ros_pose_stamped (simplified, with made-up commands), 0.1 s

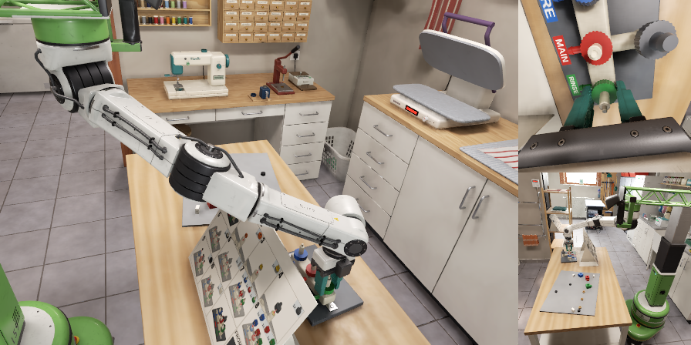R 852 -348 64, 0 0 -100, 98 20 0, 37. Base. Camera 466 -865 769, 28 80 -53, 95 -29 7
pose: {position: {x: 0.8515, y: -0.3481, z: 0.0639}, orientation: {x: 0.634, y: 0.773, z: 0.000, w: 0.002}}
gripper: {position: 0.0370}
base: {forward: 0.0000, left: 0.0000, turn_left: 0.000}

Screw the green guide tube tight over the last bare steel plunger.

pose: {position: {x: 0.8518, y: -0.3481, z: 0.0635}, orientation: {x: 0.805, y: 0.593, z: -0.001, w: 0.002}}
gripper: {position: 0.0000}
base: {forward: 0.0000, left: -0.0001, turn_left: 0.000}
